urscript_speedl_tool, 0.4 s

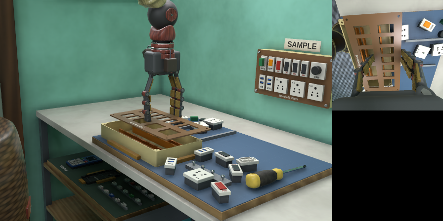R -6 283 1064, 1 100 1, 81 -1 59, 85. Camera 380, 1 25 97, 100 -2 0

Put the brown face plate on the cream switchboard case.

speedl(in_tool([0.001, -0.002, 0.002, 0.00, 0.00, 0.00]), a=5)
rq_move(108)
